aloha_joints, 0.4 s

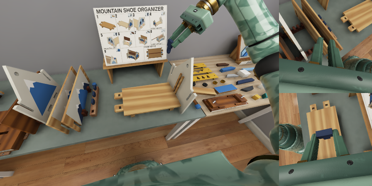R joints 91 48 -48 83 -110 123 -89, 533 -229 363, 1 65 -76, 100 -1 0, 31. L joints 114 106 -79 117 -80 83 -55, 400 408 361, 55 -54 -64, -70 -71 0, 12. Torso joints 284. Base. Camera 163 -14 532, 61 -12 -78, -19 -98 0
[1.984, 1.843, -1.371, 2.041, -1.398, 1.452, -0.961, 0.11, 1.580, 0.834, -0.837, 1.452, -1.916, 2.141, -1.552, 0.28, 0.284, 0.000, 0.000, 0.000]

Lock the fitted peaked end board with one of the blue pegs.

[1.984, 1.843, -1.371, 2.041, -1.399, 1.452, -0.960, 0.11, 1.700, 0.967, -0.992, 1.231, -1.927, 2.307, -1.925, 0.19, 0.284, 0.000, 0.000, 0.000]
